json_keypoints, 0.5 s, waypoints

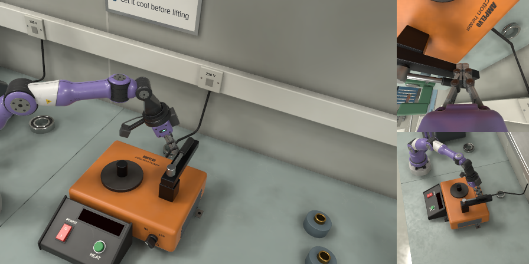R 515 -99 172, 41 -8 -91, 18 98 0, 0. Camera 228 -718 777, 39 68 -62, 91 -40 12
{"arm": {"points": [465.3, -89.2, 281.2, 513.1, -108.6, 172.4, 516.8, -89.0, 172.3]}}

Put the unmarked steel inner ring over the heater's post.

{"arm": {"points": [450.2, -73.1, 292.7, 500.1, -92.9, 184.9, 503.8, -73.2, 184.9]}}
